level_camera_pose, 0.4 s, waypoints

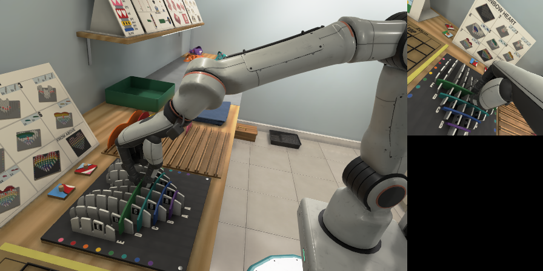R -105 401 493, 4 100 -1, -96 4 28, 0, tips 21 57 177, 23 76 178, 9 64 89, -14 61 80, -31 59 72. Base. Camera 1302, 5 46 89, 99 -12 0
R474600373504600499404504528000t500500500i500500500m500500500r500500500l500500500 B500500500

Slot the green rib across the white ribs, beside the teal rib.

R473603373524597495407525527000t501515495i502486495m500499500l501500501
